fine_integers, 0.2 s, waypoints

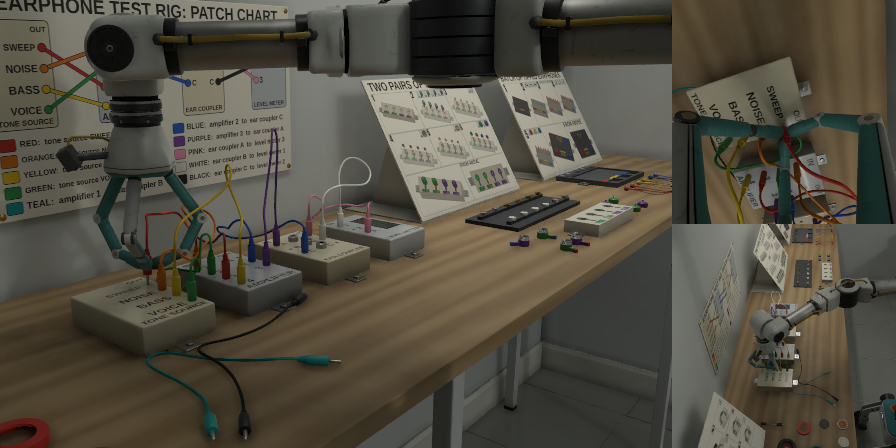R 764 45 33, 0 0 -100, 68 -74 0, 5, tips 0 -7 164, 9 6 166, -7 6 166. Base. Camera 66 516 318, 62 -75 -25, -77 -64 0
76397,4491,3339,29251,11396,34,487,0,-693,16372,883,597,16563,-696,558,16645,0,0,0

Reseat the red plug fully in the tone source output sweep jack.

76317,4611,2183,29258,11404,-24,1225,0,714,15570,-1233,-630,15130,1487,-846,15039,0,-3,-1
